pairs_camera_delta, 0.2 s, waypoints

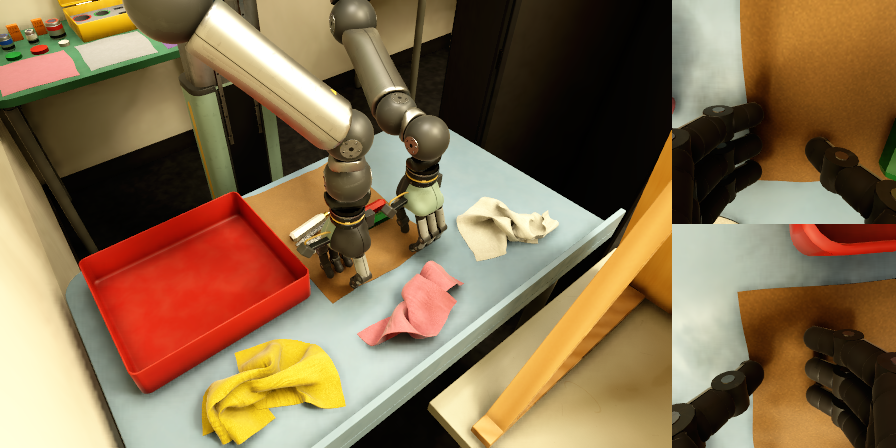R 21 94 882, 1 71 70, -60 -56 57, 28, tips 0 -23 145, 23 22 147, 0 22 147, -23 22 147. L 160 19 951, 2 71 70, -60 -55 57, 29, tips 0 24 145, 23 -23 146, 0 -23 146, -23 -22 146. Base. Camera 714, -2 -71 -70

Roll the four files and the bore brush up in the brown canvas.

R: position x=+0 y=+4 z=+3 rotation rx=+0.0 ry=+0.0 rz=+0.1 grip=+1 thumb thumb_x=+0 thumb_y=+0 thumb_z=-1 index index_x=+0 index_y=+1 index_z=+0 middle middle_x=+0 middle_y=+1 middle_z=+0 ring ring_x=+0 ring_y=+1 ring_z=+0 | L: position x=+0 y=+4 z=+3 rotation rx=-0.1 ry=+0.0 rz=+0.0 grip=-1 thumb thumb_x=+0 thumb_y=+0 thumb_z=+0 index index_x=+0 index_y=-1 index_z=+0 middle middle_x=+0 middle_y=+0 middle_z=+0 ring ring_x=+0 ring_y=+0 ring_z=+0 | base forward=+0 left=+0 turn_left=+0.0
